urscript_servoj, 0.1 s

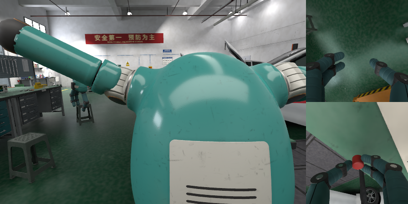R joints 66 77 -57 85 71 -69 -37, 578 -458 56, 34 -15 -93, 43 90 1, 16, tips 0 -17 145, 12 16 146, -12 16 147. L joints 72 132 -67 121 -81 68 -107, 308 554 201, 21 24 -95, -47 -83 -31, 50, tips 0 34 145, 12 -33 147, -12 -32 147. Torso joints 470. Base. Camera -490 86 378, 98 11 -19, 10 -99 -3
servoj([1.1513, 1.3400, -0.9969, 1.4840, 1.2473, -1.1978, -0.6532]) # right
rq_move(223) # right
set_thumb([0.000, -0.017, 0.145]) # right
set_index([0.012, 0.016, 0.146]) # right
set_middle([-0.012, 0.016, 0.147]) # right
servoj([1.2508, 2.3055, -1.1684, 2.1183, -1.4196, 1.1888, -1.8675]) # left
rq_move(154) # left
set_thumb([0.000, 0.034, 0.145]) # left
set_index([0.012, -0.033, 0.147]) # left
set_middle([-0.012, -0.032, 0.147]) # left
set_torso([0.470])
set_base([0.000, 0.000, 0.0000])

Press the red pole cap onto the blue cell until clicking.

servoj([1.1643, 1.3471, -0.9893, 1.4863, 1.2579, -1.2170, -0.6607]) # right
rq_move(253) # right
set_thumb([0.000, -0.010, 0.143]) # right
set_index([0.012, 0.011, 0.145]) # right
set_middle([-0.012, 0.008, 0.144]) # right
set_thumb([0.000, 0.034, 0.146]) # left
set_index([0.012, -0.032, 0.147]) # left
set_middle([-0.012, -0.033, 0.147]) # left
set_base([0.000, 0.000, -0.0001])
